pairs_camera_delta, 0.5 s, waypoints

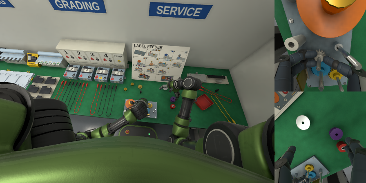R 239 14 766, 0 42 91, 80 54 -25, 125, tips 0 -72 146, 12 70 147, -12 70 147. L 35 139 780, 0 42 91, 31 -86 40, 12, tips 0 15 130, 12 -15 131, -12 -13 130. Base. Camera 785, 0 -42 -91

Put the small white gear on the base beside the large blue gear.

R: position x=+34 y=-30 z=-5 rotation rx=-0.1 ry=+0.4 rz=+0.9 grip=-43 thumb thumb_x=+0 thumb_y=+23 thumb_z=-1 index index_x=+0 index_y=-23 index_z=-1 middle middle_x=+0 middle_y=-23 middle_z=-1 | L: position x=+0 y=-14 z=-31 grip=+6 thumb thumb_x=+0 thumb_y=+3 thumb_z=+0 index index_x=+0 index_y=-3 index_z=+0 middle middle_x=+0 middle_y=-3 middle_z=+0 | base forward=+0 left=+0 turn_left=+0.0
